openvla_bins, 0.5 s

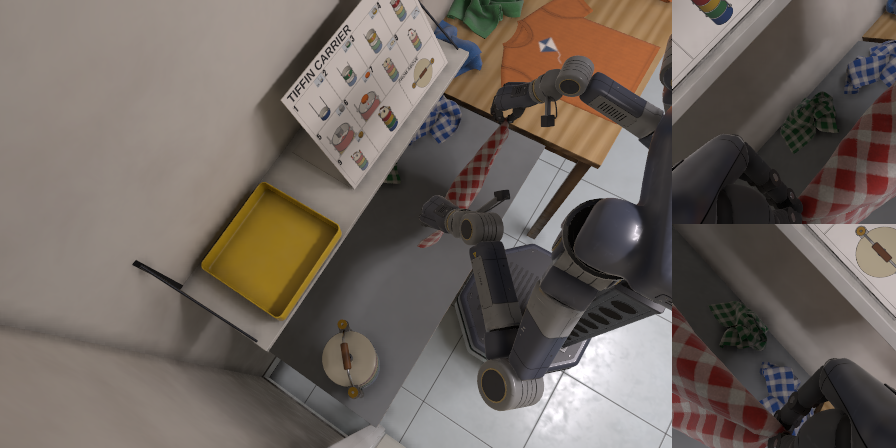R 442 -273 1324, 13 34 93, -94 -27 22, 0, tips 13 39 125, 21 47 125, 8 50 125, -10 43 56, -22 42 51. L 261 -8 1255, 13 33 93, 65 68 -34, 0, tips 15 -39 125, 22 -46 124, 8 -49 127, -11 -42 56, -22 -42 51. Base. Camera 1484, -13 -34 -93

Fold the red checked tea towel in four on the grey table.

128 127 129 128 128 128 0 128 128 128 128 128 128 128 128 128 128 128 128 128 128 128 127 129 128 128 128 128 0 128 128 128 128 128 128 128 128 128 128 128 128 128 128 128 128 128 128
